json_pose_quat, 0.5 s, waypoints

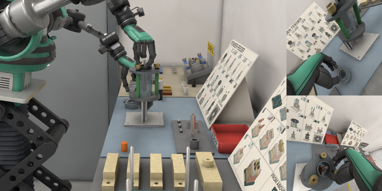R 452 -6 220, -2 0 -100, 78 -62 -2, 24, tips 14 26 125, 24 66 125, 6 66 125, -10 40 66, -21 39 60. L 408 189 76, 1 0 -100, -93 36 -1, 23, tips 15 -28 124, 24 -66 126, 6 -66 125, -10 -40 66, -22 -39 60. Base. Camera 455 -1383 475, 0 97 -26, 100 0 1
{"right": {"position": [0.452, -0.006, 0.220], "rotation": [0.005, -0.901, -0.434, 0.009], "gripper": 0.024, "thumb": [0.014, 0.026, 0.125], "index": [0.024, 0.066, 0.125], "middle": [0.006, 0.066, 0.125], "ring": [-0.010, 0.040, 0.066], "little": [-0.021, 0.039, 0.060]}, "left": {"position": [0.408, 0.189, 0.076], "rotation": [0.004, -0.567, 0.823, -0.003], "gripper": 0.023, "thumb": [0.015, -0.028, 0.124], "index": [0.024, -0.066, 0.126], "middle": [0.006, -0.066, 0.125], "ring": [-0.010, -0.040, 0.066], "little": [-0.022, -0.039, 0.060]}, "base": [0.000, 0.000, 0.000]}

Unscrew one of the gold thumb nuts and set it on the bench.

{"right": {"position": [0.427, -0.031, 0.221], "rotation": [0.005, -0.908, -0.418, 0.007], "gripper": 0.021, "thumb": [0.014, 0.029, 0.124], "index": [0.024, 0.065, 0.125], "middle": [0.006, 0.065, 0.125], "little": [-0.021, 0.039, 0.059]}, "left": {"position": [0.407, 0.188, 0.078], "rotation": [0.005, -0.567, 0.823, -0.003], "thumb": [0.015, -0.027, 0.124], "index": [0.024, -0.065, 0.126], "middle": [0.006, -0.066, 0.126], "ring": [-0.010, -0.040, 0.065], "little": [-0.021, -0.039, 0.059]}}
